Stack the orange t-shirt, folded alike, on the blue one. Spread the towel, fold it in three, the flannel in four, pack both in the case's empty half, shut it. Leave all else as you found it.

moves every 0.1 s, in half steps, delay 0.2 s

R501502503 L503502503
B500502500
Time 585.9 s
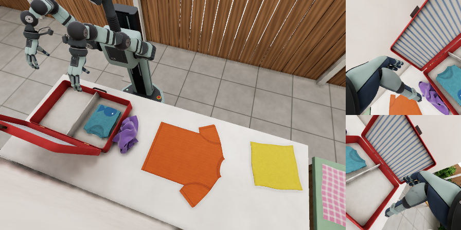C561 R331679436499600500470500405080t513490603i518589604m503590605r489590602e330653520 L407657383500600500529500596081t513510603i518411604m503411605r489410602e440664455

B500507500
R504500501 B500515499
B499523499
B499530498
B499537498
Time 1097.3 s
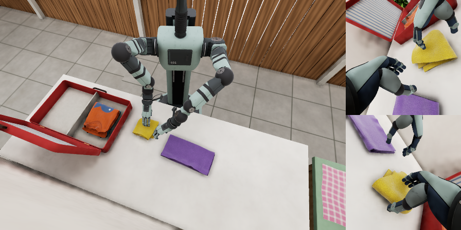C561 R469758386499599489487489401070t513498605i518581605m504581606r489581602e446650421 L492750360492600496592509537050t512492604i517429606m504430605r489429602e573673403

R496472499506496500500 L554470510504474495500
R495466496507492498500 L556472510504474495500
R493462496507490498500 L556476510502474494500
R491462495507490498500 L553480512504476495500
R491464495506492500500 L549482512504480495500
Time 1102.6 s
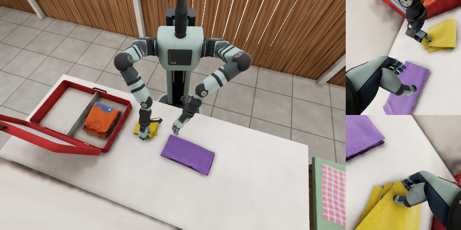C561 R466766364511597521458524413019t512522604i518554605m504554606r489554602e448661414 L515739364500600500573500569050t512492604i517429606m504430605r489429602e588659411

R503500509t500504500i500495500m500494499r500494500
R504500508t500504500i500495500m500494500r500494500
R502500507t500504500i500494500m500495500r500494500
R502500507t500505500i500494500m500494500r500493499
Rt501507500i500493499m500493499r500493499
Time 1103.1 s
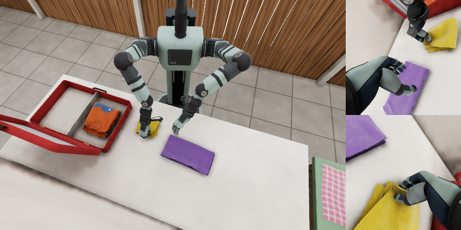C561 R467766365511597521458524412010t512525605i518548606m504546606r489547603e448660414 L515739364500600500573500569050t512492604i517429606m504430605r489429602e588659411

Rt501503499i499492498m500493499r501493499
R501502503t501508498i499494498m500497498r501494499
Rt502517495i499490496m500495497
Rt503525492i499488495m500494496
Rt503527490i498487494m500493496
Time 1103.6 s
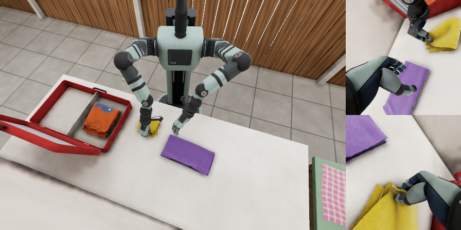C561 R467766366511597521458524412006t512524605i518542605m503542606r489541603e448660415 L515739364500600500573500569050t512492604i517429606m504430605r489429602e588659411

hold
Ri496490495m501493496
Rt503526491
R499500502m502492497
R501492504497500501500t503527491
R504484508495498503500m502492496
R506480508495496503500
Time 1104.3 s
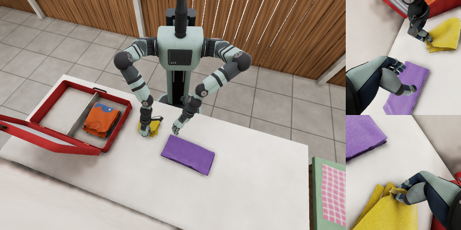C561 R467765366510597521458524412003t512525605i521539604m502542606r489541603e448659415 L515739364500600500573500569050t512492604i517429606m504430605r489429602e588659411

R506478508495496503500t503527490m501491495
R504478508495496503500
R504480508493498502500
R503488505t503527490
R501496504497500501500i495490495
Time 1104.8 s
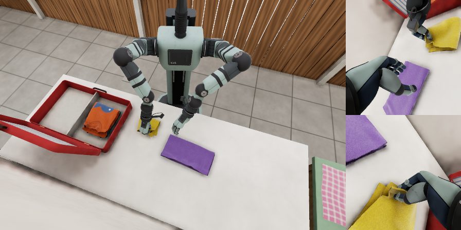C561 R468760367508598517460519410002t512525606i521539604m502542606r489540603e449654417 L515739364500600500573500569050t512492604i517429606m504430605r489429602e588659411

R499500502
hold
Ri498488494
hold
hold
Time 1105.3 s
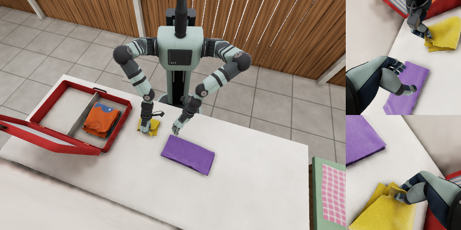C561 R468759368507599515460517410002t511526605i516540605m502541606r489540603e449654418 L515739364500600500573500569050t512492604i517429606m504430605r489429602e588659411

Ri497487494
R501500503
R503494505500496500500
R506488508497494501500
R508482513496490501500
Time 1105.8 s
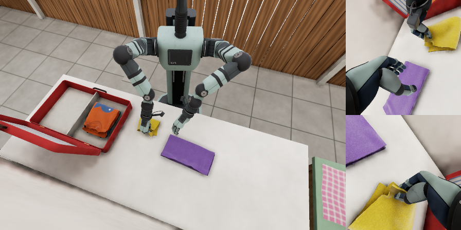C561 R469758368507599516461517410002t511526605i518541605m502541606r489540603e449653418 L515739364500600500573500569050t512492604i517429606m504430605r489429602e588659411

R511478516495488503500
R511476516495486503500
R513478519493486502500
R512480521493486502500
R514482522493484502500
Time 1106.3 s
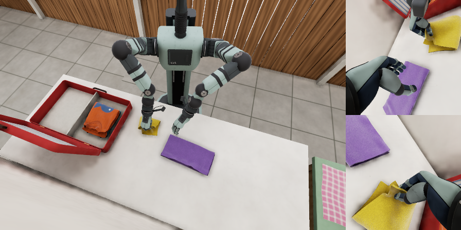C561 R471753371504599512471512405002t511526605i518542605m502541606r489540603e448648422 L515739364500600500573500569050t512492604i517429606m504430605r489429602e588659411

R513486523493484502500
R513486523493484502500
R513488523494484500500t503526490
R513490523496484501500
R510494520496488501500
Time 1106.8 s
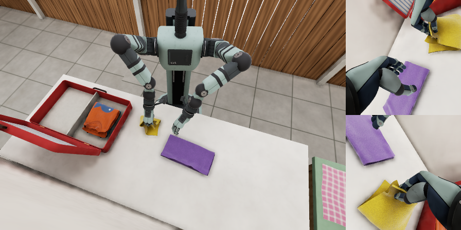C561 R474748376501600506484506401002t512527605i518542605m502542606r489539602e447644426 L515739364500600500573500569050t512492604i517429606m504430605r489429602e588659411

R508496515496492501500
R506498508498494499500
R503500503
hold
hold
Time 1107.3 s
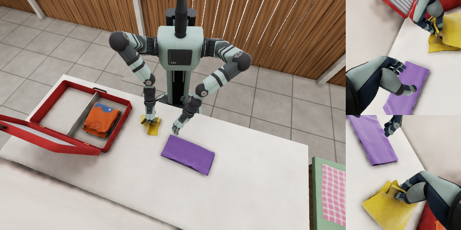C561 R476747379501600503492503400002t512527605i518542605m501542606r489539602e446642428 L515739364500600500573500569050t512492604i517429606m504430605r489429602e588659411

R499504496500502500500
R497508491502502501500
R497512484504502501500
R498514480504502499500
R496516480504502499500e494518485
R496518480504502499500
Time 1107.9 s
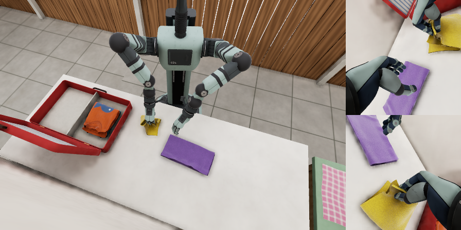C561 R476749377500600505490505401002t512527605i518542605m502542606r489539602e446644426 L515739364500600500573500569050t512492604i517429606m504430605r489429602e588659411

R496518482504502499500
R498518482504502499500
R499518485504502499500
R498520487504502499500
R496520486506502500500
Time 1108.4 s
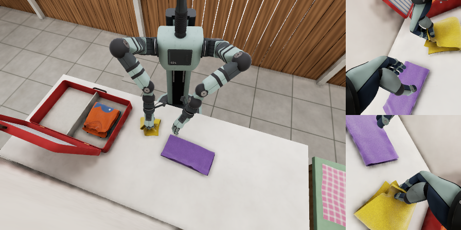C561 R475753371501600510489510401002t512527605i518542605m502541606r489539602e446649422 L515739364500600500573500569050t512492604i517429606m504430605r489429602e588659411

R497522489506502500500
R497522489507502498500
R497524489507502498500
R497524489506500500500
R498522493506500500500
